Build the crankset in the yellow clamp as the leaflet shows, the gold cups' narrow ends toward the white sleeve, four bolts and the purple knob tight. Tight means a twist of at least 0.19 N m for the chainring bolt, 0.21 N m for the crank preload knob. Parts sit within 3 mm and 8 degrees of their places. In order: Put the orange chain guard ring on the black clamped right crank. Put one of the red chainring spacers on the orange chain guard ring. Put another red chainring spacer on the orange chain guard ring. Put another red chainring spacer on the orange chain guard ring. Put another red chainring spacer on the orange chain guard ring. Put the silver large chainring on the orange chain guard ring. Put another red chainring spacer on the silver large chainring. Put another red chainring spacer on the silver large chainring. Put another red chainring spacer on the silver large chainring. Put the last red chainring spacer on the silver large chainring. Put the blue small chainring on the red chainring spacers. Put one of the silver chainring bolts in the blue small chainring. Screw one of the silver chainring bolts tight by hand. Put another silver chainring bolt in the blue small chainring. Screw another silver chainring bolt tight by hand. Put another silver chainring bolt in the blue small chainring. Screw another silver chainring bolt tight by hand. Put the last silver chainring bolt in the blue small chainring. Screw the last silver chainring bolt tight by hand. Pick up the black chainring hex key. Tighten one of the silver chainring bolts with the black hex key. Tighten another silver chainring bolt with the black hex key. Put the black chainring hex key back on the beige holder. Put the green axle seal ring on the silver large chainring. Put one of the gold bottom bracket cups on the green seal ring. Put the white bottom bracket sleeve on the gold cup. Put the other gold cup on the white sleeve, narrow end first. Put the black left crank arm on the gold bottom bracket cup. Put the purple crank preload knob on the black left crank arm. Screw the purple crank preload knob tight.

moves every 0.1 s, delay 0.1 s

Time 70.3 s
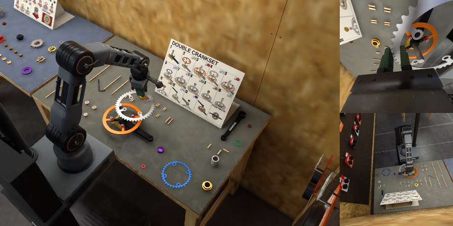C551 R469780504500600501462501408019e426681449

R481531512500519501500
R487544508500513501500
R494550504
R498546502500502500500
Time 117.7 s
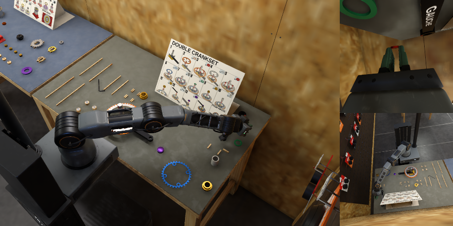C551 R596810477565564541446500584014e485749443

R468471502500485500500
R454479504500478500500
R444487505500473500500
R441494504500471501500
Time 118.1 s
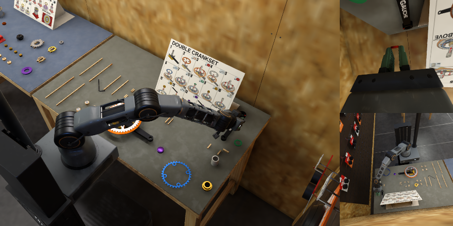C551 R581799478553564555428501569014e482728440

R439500504500471501500
R438503504500471501500
R438504504500470501500
R438504503500470501500
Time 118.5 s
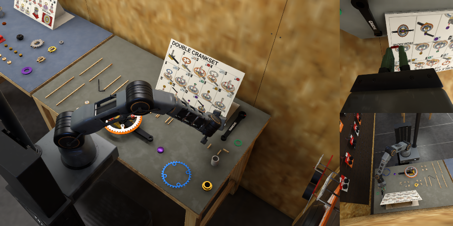C551 R553799480523564573404500529014e476713436

R438504503500470501500
R438503502500470500500
R438503502500470501500
R438504501499471501500
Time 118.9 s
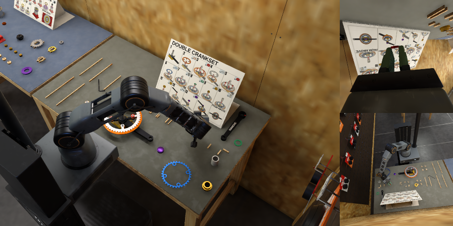C551 R527800481491564576401501488014e472707436

R438504501499471501500
R439504500500470500500
R439503500500470501500
R439503499500471501500
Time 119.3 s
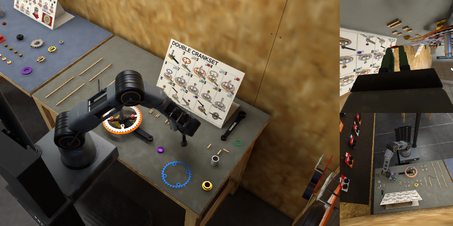C551 R505801481465564568411501453014e469703438

R439503499500471501500
R439504499500470500500
R440504498499470500500
R441503498499471500500
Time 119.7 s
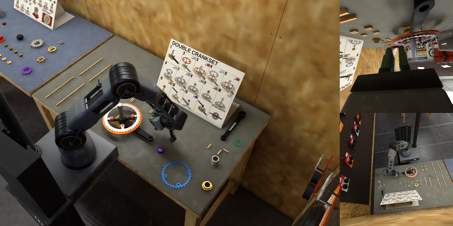C551 R476802480438565545442501419014e463698445

R441503498499471501500
R443503498500471501500
R448503498500474501500
R456502498500477500500
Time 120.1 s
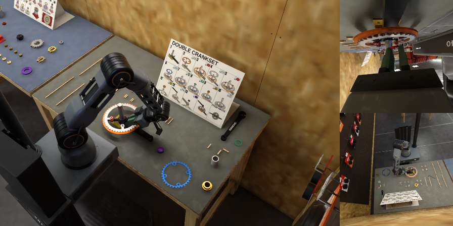C551 R452803479425564517478500402014e456695454

R468502498500483500500
R480501499500489500500
R491500499
hold
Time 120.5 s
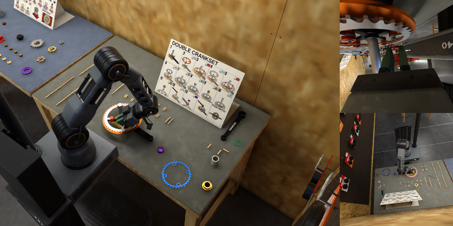C551 R443804479424564503496500400014e452694458

hold
hold
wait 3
R500502500
R500504500
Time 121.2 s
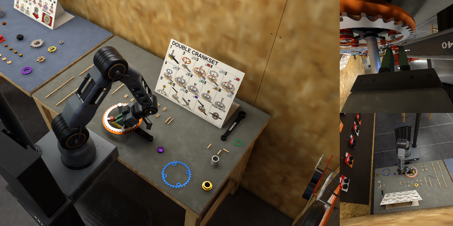C551 R443804479424564504495500400014e452694458

R500505501
R500506501
R500506501
R500505500
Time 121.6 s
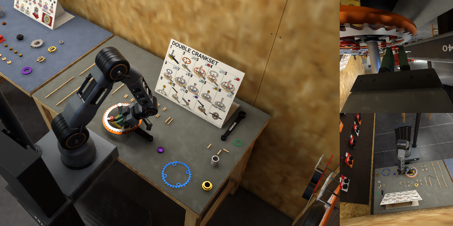C551 R443807479423564503496500400014e453696459

R500504500
R500504500
R500504500
R500505500
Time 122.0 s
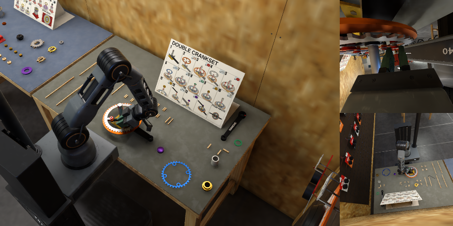C551 R443808479424564504496500400014e454697460

R500504500
hold
hold
R500500500500500500500
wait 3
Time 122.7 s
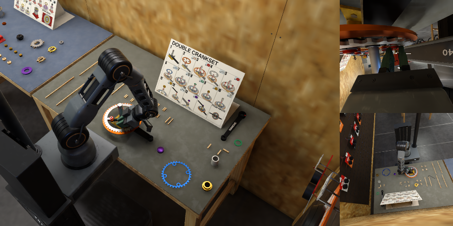C551 R443809479423564504496500400014e455697460

R500500500500500500511
hold
hold
hold
hold
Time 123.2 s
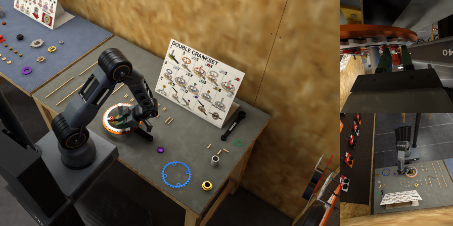C551 R443809479423564504496500400025e455697460

hold
R501494499500499499500
R505489495500497497500
R514490486500492493500
R524494476500487489500
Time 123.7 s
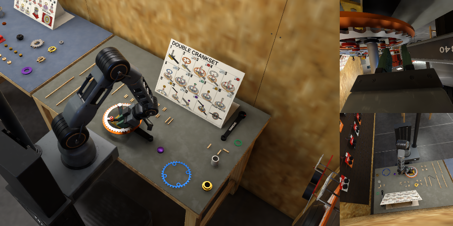C551 R444806477425566501499500400025e453695459

R534499468501482484500
R540502462502478481500
R543503460504477481500
R544503460505477481500
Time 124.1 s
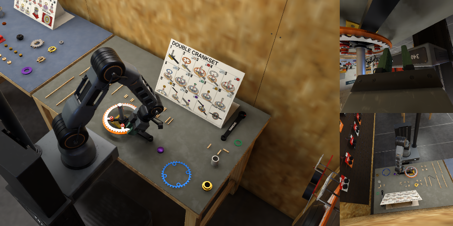C551 R459806464444582486525501403025e450690452

R544503461507476481500
R543502462509476482500
R544502462510476482500
R544503463511477483500
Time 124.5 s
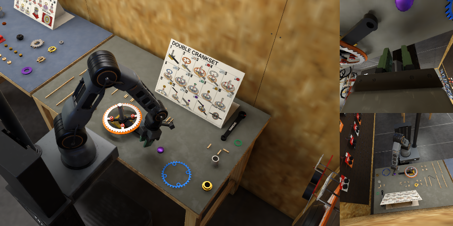C551 R477807448473595483556501417025e449687444

R541506465512477485500
R538510468512479487500
R530516475509484490500
R520521483506489493500
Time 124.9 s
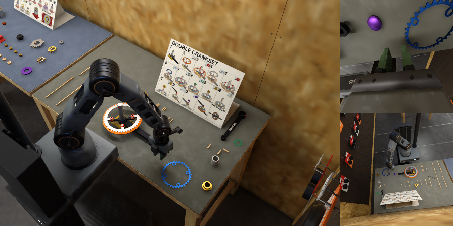C551 R494810434496600496578500438025e451686434

R510522492503494497500
R504519497501498499500
R501511499
R500504500
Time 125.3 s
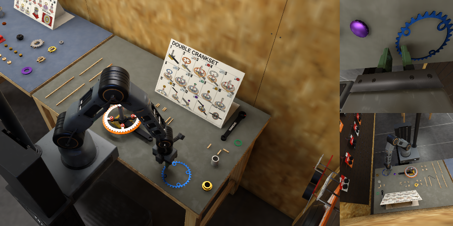C551 R498818431500600500583500444025e459692430

hold
hold
hold
R500501499
R500503498
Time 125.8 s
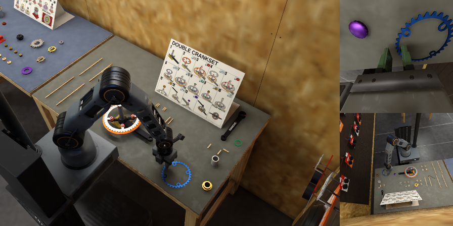C551 R498819431500600499583499444025e459692430

R500505497501501500500
R500505497
R500505497500501500500
R500505498500501500500
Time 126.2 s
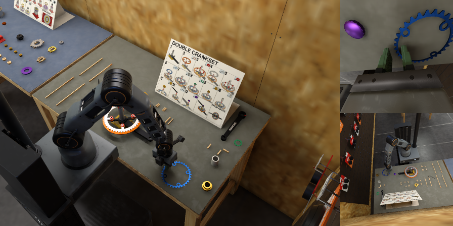C551 R498821430500600500582500443025e460693429

R500505499
R500505500
R500505500
R500505501
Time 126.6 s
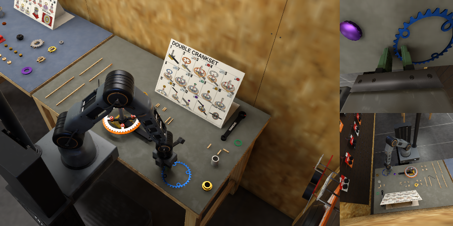C551 R498823429500600500582500442025e462695429

R500505500
R500506500
R500506500
R500504500
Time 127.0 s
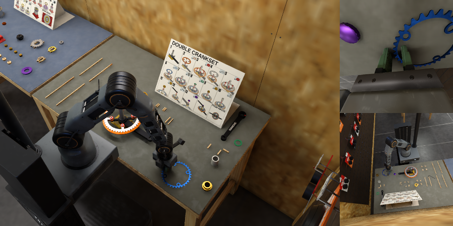C551 R498825429500600500582500442025e464697429

R500500500
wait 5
R500500500500500500475
hold
hold
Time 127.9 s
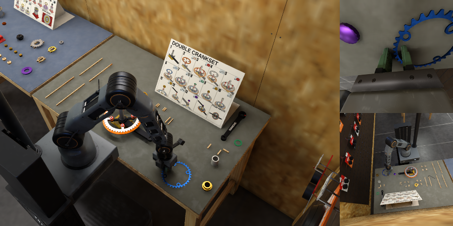C551 R498825429500600500582500442025e464697429

hold
hold
hold
hold
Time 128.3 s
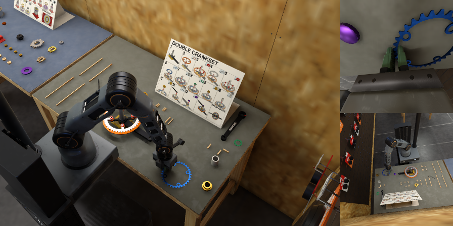C551 R498825429500600500582500442011e464697429

hold
R500490500
R499479501
R495467505
R489460511
